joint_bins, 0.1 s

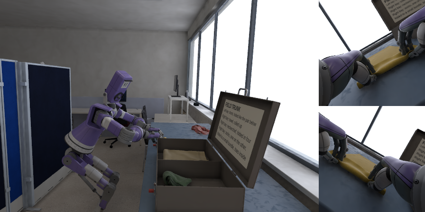R joints 108 50 -97 134 0 -72 96, 529 -69 22, 47 18 -87, 87 9 49, 5, tips 14 37 123, 21 57 125, 4 59 125, -13 54 122. L joints 89 48 -76 133 0 -72 83, 533 67 21, 47 -18 -86, -87 9 -49, 3, tips 17 -39 123, 21 -56 124, 4 -58 125, -13 -54 122. Torso joints 285. Base. Camera 475 -1727 543, 2 99 -12, 100 -2 3

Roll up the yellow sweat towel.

131 128 129 127 135 130 126 0 128 128 128 128 128 128 128 128 128 128 128 128 130 128 130 127 135 129 126 0 128 128 128 128 128 128 128 128 128 128 128 128 128 128 128 128
